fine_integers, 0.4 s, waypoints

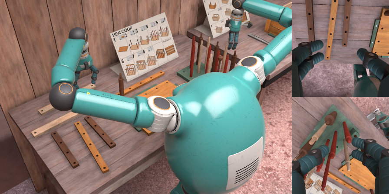R 336 -443 296, 0 1 -100, -79 62 0, 37, tips 0 -28 145, 12 26 146, -12 27 147. L 415 343 324, 1 1 -100, 9 -100 -1, 56, tips 0 37 146, 12 -36 147, -12 -36 147. Base. Camera -633 702 1179, 64 -41 -65, -54 -84 -1
33634,-44272,29627,-13693,28173,151,3709,0,-2777,14540,1152,2633,14642,-1151,2651,14663,41527,34272,32363,-31320,-1399,-89,5552,0,3693,14562,1152,-3569,14682,-1151,-3569,14682,0,0,0

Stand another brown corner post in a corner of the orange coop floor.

33340,-48770,23085,-13702,28183,-45,3731,0,-2738,14531,1151,2593,14631,-1151,2690,14653,41533,34272,32366,-31311,-1400,-87,5538,0,3658,14587,1151,-3569,14695,-1151,-3570,14695,-16,17,0
